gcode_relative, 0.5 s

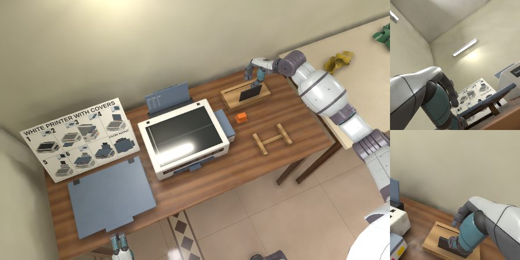R 815 -319 189, 1 31 -95, 100 -6 -1, 26, tips 21 35 153, 30 81 154, 6 81 154. L 464 496 74, 96 -5 -27, -27 1 -96, 16, tips 21 -9 153, 29 -44 130, 7 -47 128. Base. Camera 197 262 1251, 42 -19 -89, -44 -90 -1

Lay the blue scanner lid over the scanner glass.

T1 G91 G1 X-4.9 Y-11.4 Z-25.1 A0.1 B-0.4 C0.0 S26.8
